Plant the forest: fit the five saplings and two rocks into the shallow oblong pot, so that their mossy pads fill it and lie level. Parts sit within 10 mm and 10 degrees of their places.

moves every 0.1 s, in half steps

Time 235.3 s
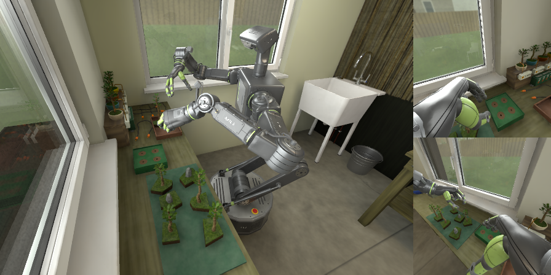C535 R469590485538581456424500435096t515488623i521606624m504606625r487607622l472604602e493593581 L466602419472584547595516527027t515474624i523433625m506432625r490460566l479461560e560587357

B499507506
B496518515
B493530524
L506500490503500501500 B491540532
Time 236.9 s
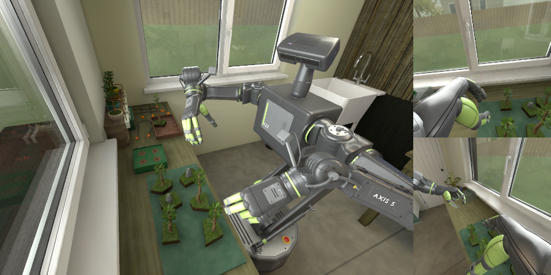C535 R502590390551581472452500412096t515488623i521606624m504606625r487607622l472604602e490594489 L522602327457583535579516559027t515474624i523433625m506432625r490460566l479461560e632587302

hold
hold
hold
hold
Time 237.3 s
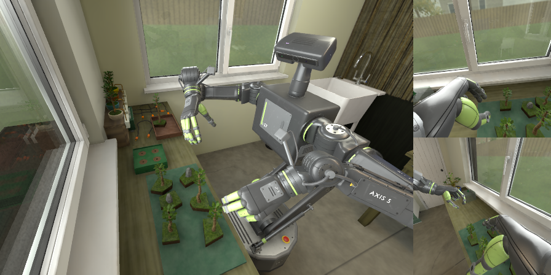C535 R502590390551581472452500412096t515488623i521606624m504606625r487607622l472604602e490593489 L521602328458584535579516559027t515474624i523433625m506432625r490460566l479461560e632587302

hold
hold
hold
hold
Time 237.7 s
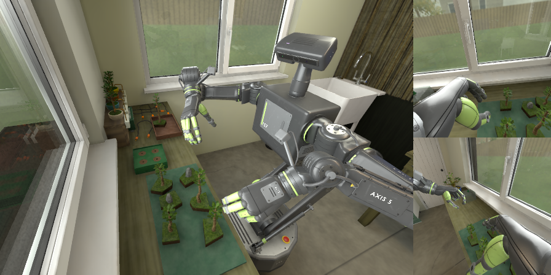C535 R502590390551581472452500412096t515488623i521606624m504606625r487607622l472604602e490593489 L521602328458584535579516559027t515474624i523433625m506432625r490460566l479461560e632587302

Ri501500500r500494501l500499501
Ri502500500m501500500r500467498l502482507 L503498501
Rm502500500r502438474l505451500
Ri502500500r502443453l507437474
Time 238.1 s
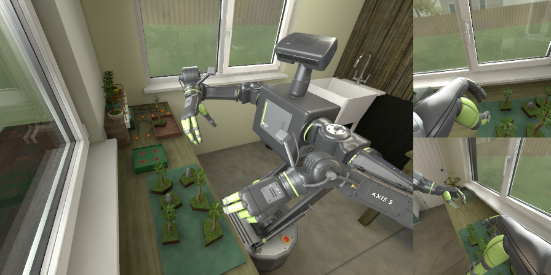C535 R502590390551581472452500412096t515488623i523606624m505606625r487558610l474570609e490593489 L522602327458584535579516559027t515474624i523433625m506432625r490460566l479461560e632587302

Rr503467451l505454452
Rr502492471l503482460
Rl500499479
Rl501500497
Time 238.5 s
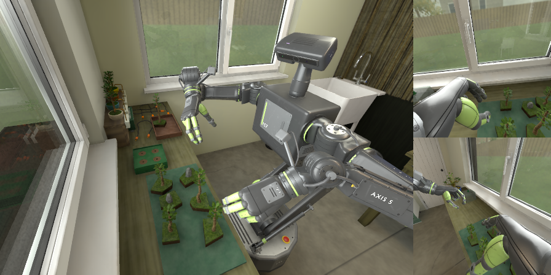C535 R502590390551581472452500412096t515488623i524605624m506606625r490539570l478538562e490593489 L522602327458584535579516559027t515474624i523433625m506432625r490460566l479461560e632587302

R497504499t500510501i500486501m500489500r500501495l501501497
R491514496t500512501i500485501m500488500r500501496
R480530492t500513501i500487500m500488500
R466548487t500512500i500489500m500488500l500500499
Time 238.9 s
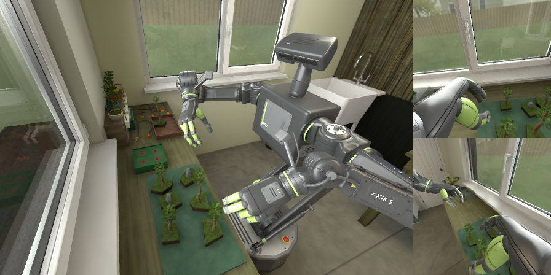C535 R498595388551581472452500412076t515501624i524590625m506594625r490540567l479539560e490596488 L522602327458584535579516559027t515474624i523433625m506432625r490460566l479461560e632587302

R456562481t500513500i500488500m500488500
R449572477t500512500i500488500m500488500
R452576474t500512500i500489500m500488500
R461582469t500511500i500488500m500488500
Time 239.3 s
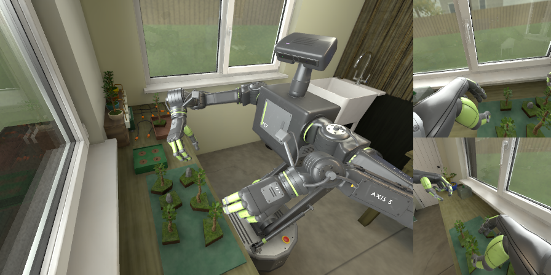C535 R488611382552581472452500412047t515515624i524575625m506579625r490540566l479539560e491603485 L522602327458584535579516559027t515474624i523433625m506432625r490460566l479461560e632587302

R475586470t500510500i500495500m500488500
R490590476t500509500i500494500m501495500
R500594487t500503500m501495500e513544500
R503596496t500503500e515544508
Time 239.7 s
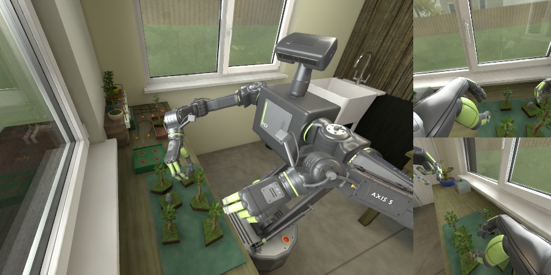C535 R486632377552581472452500412030t515524624i524568626m507570625r490540566l479539560e494613482 L522602327458584535579516559027t515474624i523433625m506432625r490460566l479461560e632587302

R502592504t500504499i500497499m500496499r500500499e516544509
R501586506t500502500i500499500m500499500e516540509
R503572505
R504546503i500501500
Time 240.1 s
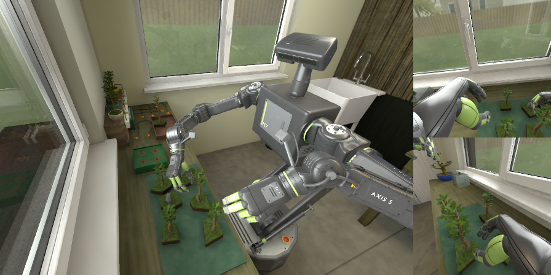C535 R486650378552581472452500412026t515526624i524567625m507568625r490540566l479539560e497622484 L522602327458584535579516559027t515474624i523433625m506432625r490460566l479461560e632587302

R504524500
R503510501
hold
hold
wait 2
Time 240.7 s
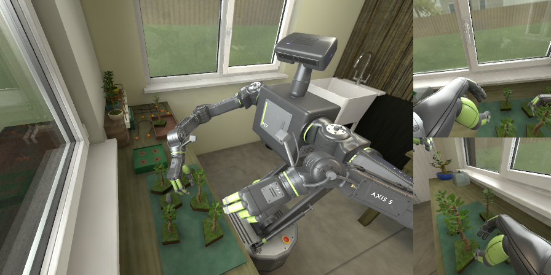C535 R486652378551581472452500412027t515526624i524567625m507568625r490540566l479539560e498623483 L522602327458584535579516559027t515474624i523433625m506432625r490460566l479461560e632587302

R508506498
R517516493497502499500
R527522488
R531522486
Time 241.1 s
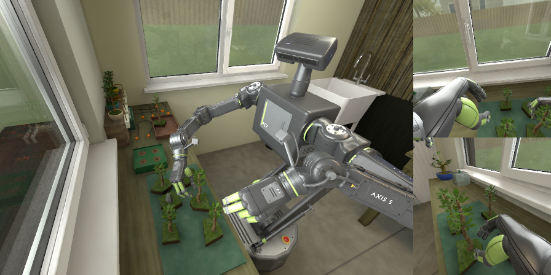C535 R489655376551581471451500413027t515526624i524567625m507568625r490540566l479539560e499626483 L522602327458584535579516559027t515474624i523433625m506432625r490460566l479461560e632587302

R529518487
R522512490
R513504495
hold
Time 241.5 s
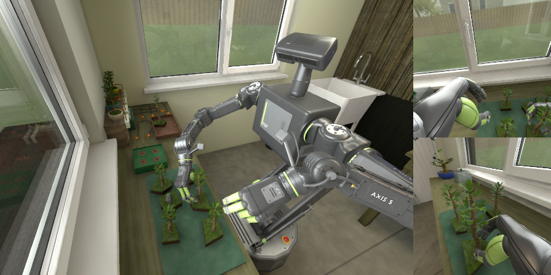C535 R494659374551581471451499413027t515526624i524567625m507568625r490540566l479539560e500628482 L522602327458584535579516559027t515474624i523433625m506432625r490460566l479461560e632587302

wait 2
Rt500505500i500496500m500495500
hold
Rt500505500i500496500m500494500
Rt500505500i500496500m500494500
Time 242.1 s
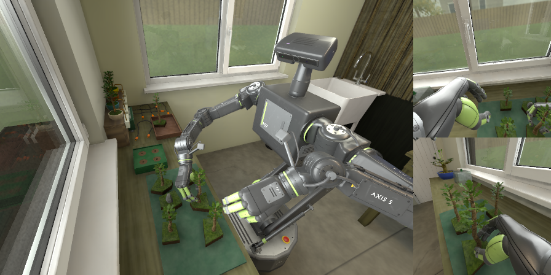C535 R494659374551581471451499413018t515530624i524564625m507563625r490540566l479539560e500628482 L522602327458584535579516559027t515474624i523433625m506432625r490460566l479461560e632587302

Rt500505500i500496500m500494500
Ri500496500m500494500
Rt500505500i500496500m500494500
Rt500505500i500496500m500494500
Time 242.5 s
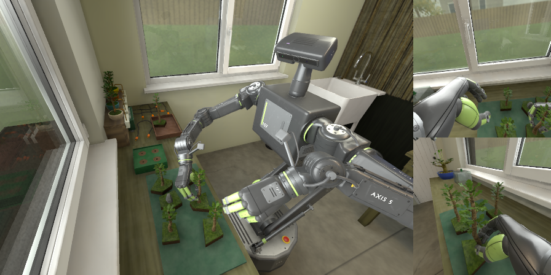C535 R494659374551581471451499413008t515535625i524559625m507556626r490540566l479539560e500628482 L522602327458584535579516559027t515474624i523433625m506432625r490460566l479461560e632587302

Rt500500499i500496500m500499499
Rt500504498i499499499m499497498
Rt501510496i499497498m499495497r500500499l500500498
Rt501515495i499496498m499494497r500500497
R501492502t501511497i499496499m500495498l501500497
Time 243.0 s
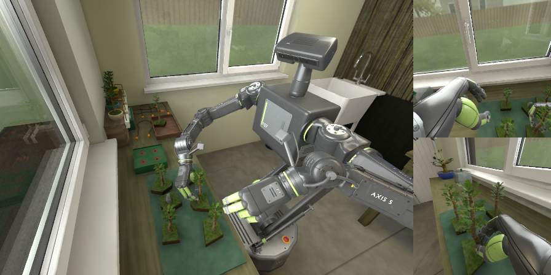C535 R494659374551581471451499413005t515536624i524558625m506555625r490540565l479539558e500628482 L522602327458584535579516559027t515474624i523433625m506432625r490460566l479461560e632587302

R501484502r500500497
R501468502m500494497r500500497l501501497
R501454502m499493497
R502452504i499495498r500500497l500500498
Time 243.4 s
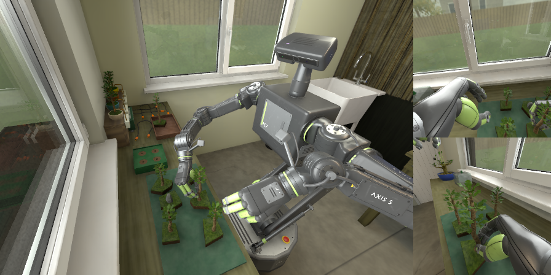C535 R494653374551581471451499413005t515537624i523558625m507555626r491540561l479540555e499626482 L522602327458584535579516559027t515474624i523433625m506432625r490460566l479461560e632587302

R502464504t502511497i499494498m499492496r499500497l500500498
R501478502t502512496i499493498l500500498
Rt503513496m500492496r500501498l500501498
R501494502r500501498l500501498
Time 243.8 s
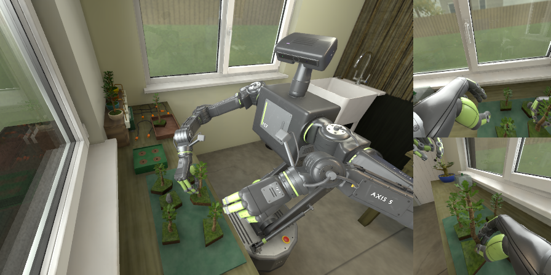C535 R494648374551581471451499413004t514537624i524558625m506555626r490540558l479540553e498624482 L522602327458584535579516559027t515474624i523433625m506432625r490460566l479461560e632587302

hold
Rr500501499l500501499
R500496504500502500500
R500492504500508500500
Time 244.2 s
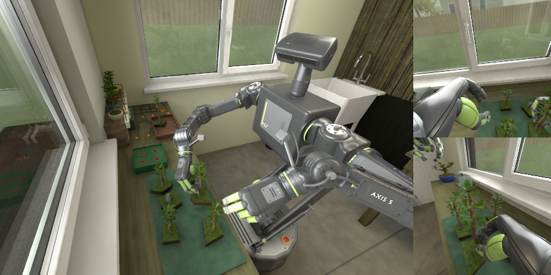C535 R494648374551581471451499413004t515537624i524558625m507555626r490541557l478541551e498623482 L522602327458584535579516559027t515474624i523433625m506432625r490460566l479461560e632587302

R498484510500516500500m499491495r499501499
R494476519500526500500
R491472530500532500500
R488472538500534500500
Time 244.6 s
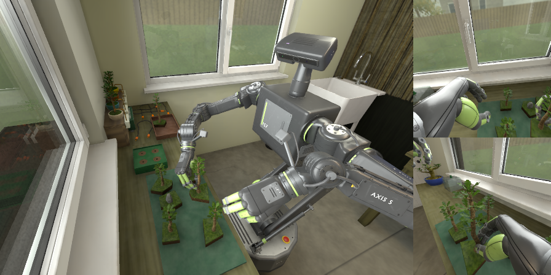C535 R493644377545581462436499423004t515537624i524558625m507554626r490542556l478541551e498622488 L522602327458584535579516559027t515474624i523433625m506432625r490460566l479461560e632587302

R485472544500536500500
R481470549499538498500
R481470553499538498500
R480470556500538500500e506488545
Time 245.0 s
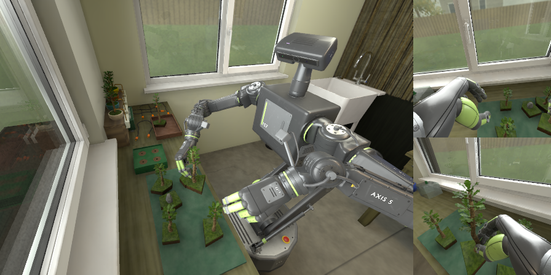C535 R488638386533580451417499444004t515537624i524558625m507554626r490542556l478541551e499621498 L522602328458584535579516559027t515474624i523433625m506432625r490460566l479461560e632587302

R479470559500536500500e506486542
R477470560500536500500e507488539
R478472561499536498500e509488538
R478472564499536498500
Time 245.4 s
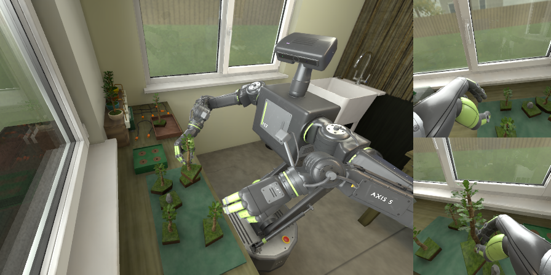C535 R483632399518580443405499468004t515537624i524558625m507554625r490542556l478541551e501619507 L522602327458584535579516559027t515474624i523433625m506432625r490460566l479461560e632587302

R476474565500538500500
R476476565500538500500
R477476567500536500500
R475478568502536499500
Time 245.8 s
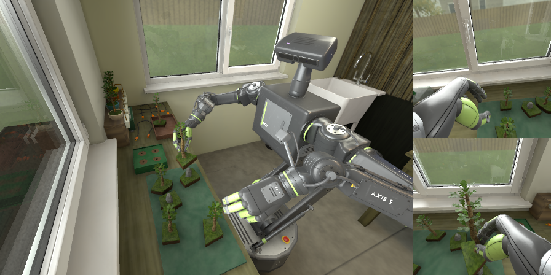C535 R477627413501580440400499496004t515537624i524558625m507554625r490542556l478541551e503616514 L522602328458584535579516559027t515474624i523433625m506432625r490460566l479461560e632587302

R475478568500536500500
R476482570500536500500t500509497m499497499r500501500e510480531
R474486570500538500500
R472488571502538499500t499499502i501499501m500501502r500498510l501498509
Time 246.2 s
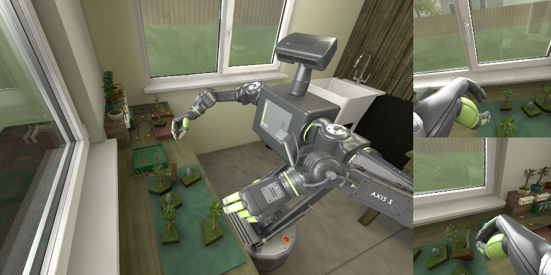C535 R470623428484580442403498525000t516544622i523554624m506550624r490543556l478541551e505613521 L522602328458584535579516559027t515474624i523433625m506432625r490460566l479461560e632587302

R472492571502536499500
R471494572500536500500t499500502i501497501
R472496574500536500500t499501500i500499500l500500502
R473498569500534500500t500507497i499496498m500496498r500500499l500500499
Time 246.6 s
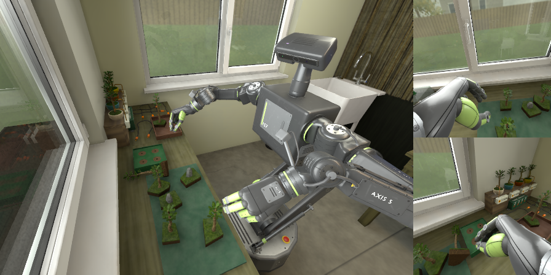C535 R464621444469580448413499550000t516542625i524553626m506551625r490540566l479539560e509611527 L522602328458584535579516559027t515474624i523433625m506432625r490460566l479461560e632587302

R484500542502522499500t500505498i499498499m500497499r500500497l500500497e507490512
hold
Rr500500497l501500497
R500498500500500500500r500501498l501501498
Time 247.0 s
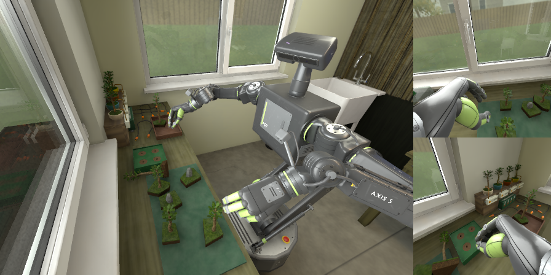C535 R461621449464580452419499558000t516543624i524553625m507550625r490540563l479539557e510609528 L522602328458584535579516559027t515474624i523433625m506432625r490460566l479461560e632587302

Rr500501498
R501498502 B501493495
Rl500500499 B502480486
B503466476
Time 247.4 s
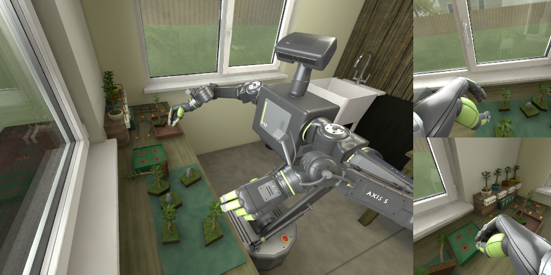C535 R461621454463580453420498560000t516543624i524553625m507550625r490541561l479540555e510609533 L519603331458583536580516558027t515474624i523433625m506432625r490460566l479461560e628587305

B504454467
B504445461
B504442459
B504444460
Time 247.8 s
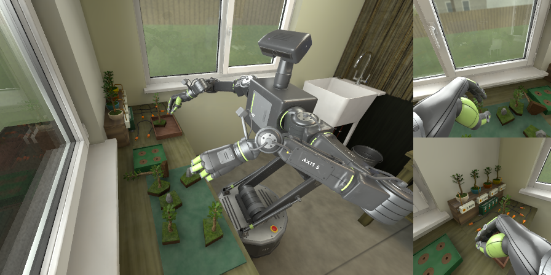C535 R453622491459580457427499568000t516543624i524553625m507550625r490541561l479540555e513609563 L498602363463584540586516548027t515474624i523433625m506432625r490460566l479461560e604587322

B504451465
B503460472
B502472480
B501487490
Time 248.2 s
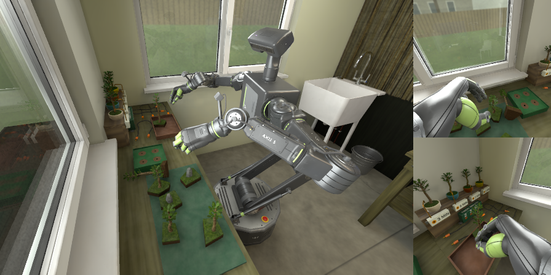C535 R452622521455580460433499574000t516543624i524553625m507550625r490541561l479540555e516609586 L484602389466584543590516540027t515474624i523433625m506432625r490460566l479461560e587587339

B502492494
B506485488
B510470477
B514456468
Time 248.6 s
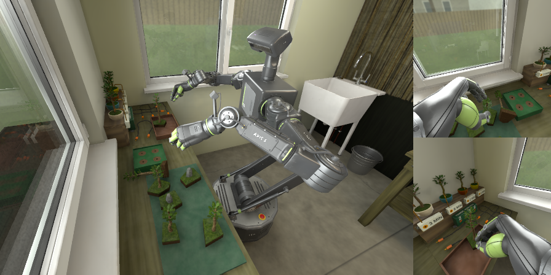C535 R452620529453580463436498577000t516543624i524553625m507550625r490541561l479540555e518609596 L479603396468583545592516537027t515474624i523433625m506432625r490460566l479461560e578587346

B516447463
B517443460
B516445461
B515450464
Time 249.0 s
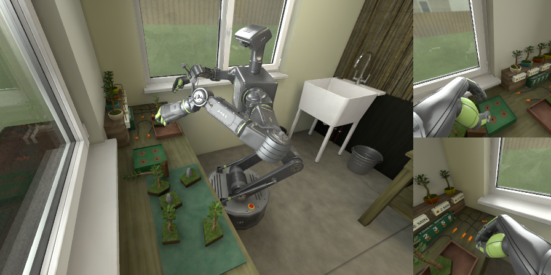C535 R448622570449580468446499584000t516543624i524553625m507550625r490541561l479540555e522609625 L459602435474584548595516525027t515474624i523433625m506432625r490460566l479461560e553587370

B512460471
B509473480
B504487490
hold
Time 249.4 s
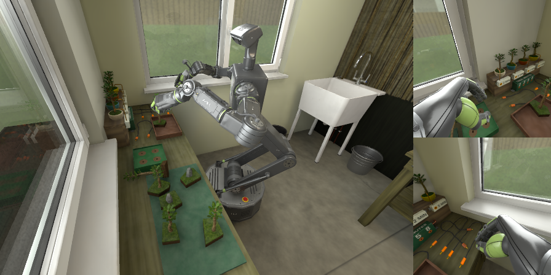C535 R449622592447580471451500587000t516543624i524553625m507550625r490541561l479540555e526609641 L451602456477584549597516519027t515474624i523433625m506432625r490460566l479461560e541587384

hold
hold
hold
hold
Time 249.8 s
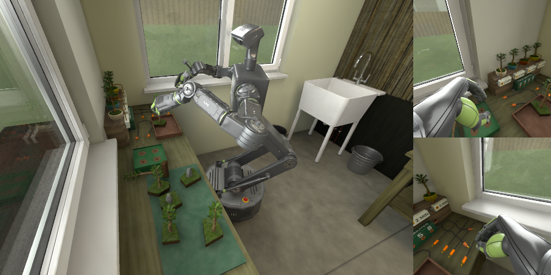C535 R449621589447580472451499587000t516543624i524553625m507550625r490541561l479540555e526609641 L452602453476583550597516519027t515474624i523433625m506432625r490460566l479461560e541587383

hold
hold
hold
L500500500497496499500
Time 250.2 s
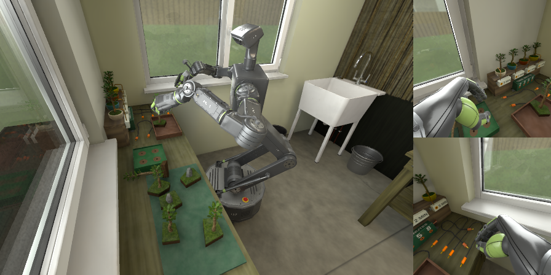C535 R449621590447580472451499587000t516543624i524553625m507550625r490541561l479540555e526609641 L452602454477584550597516519027t515474624i523433625m506432625r490460566l479461560e541587384

L499500503494490497500
L498500508488482495500
L495504512485476492500
Rt500504498 L491508516484470491500
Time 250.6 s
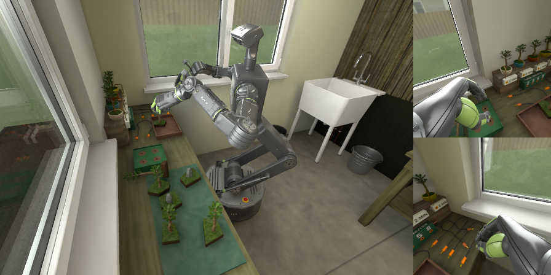C535 R449621590447580472451499587000t516543624i524553625m507550625r490541561l479540555e526609641 L451603455474588540594514530027t515474624i523433625m506432625r490460566l479461560e532588385

L487512518484468491500
Rm499499499 L481518515483468489500
L473524510484468486500
Rt500504499 L468532499484468486500
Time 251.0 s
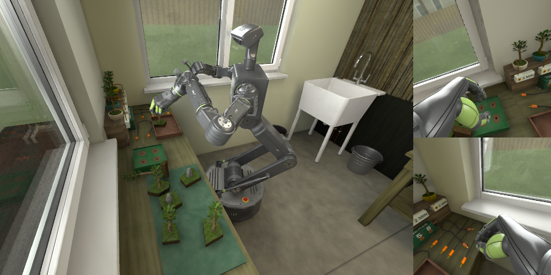C535 R449621590447580472451499587000t516543624i524553625m506550625r490541561l479540555e526609641 L446608457475594523586511550027t515474624i523433625m506432625r490460566l479461560e513590393

Rt499504499m500498499 L464538488484468486500
L459546474485470485500
L454552461487468484500
Rt500504499 L449556448489468483500e472506524
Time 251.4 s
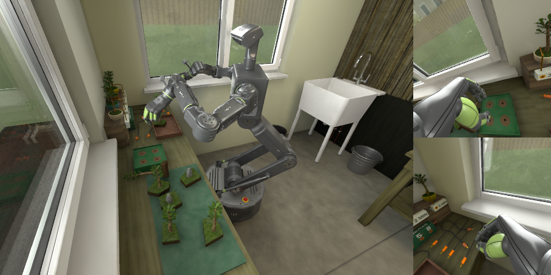C535 R449621590447580472451499587000t516543624i524553625m506550625r490541561l479540555e526609641 L437618451482598507573508568027t515474624i523433625m506432625r490460566l479461560e502593401

L449558439489470483500
L450556432489472483500
L452556428492472484500
L457556423492472484500
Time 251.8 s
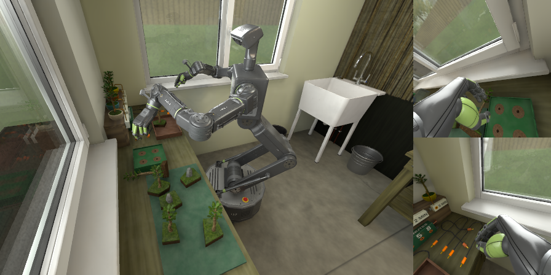C535 R449621590447580472451499587000t516543624i524553625m506550625r490541561l479540555e526609641 L426631436495600497557505582027t515474624i523433625m506432625r490460566l479461560e497595405

L459556420493472483500
L466552419493470483500
L472552418495470482500
L481546426495470482500
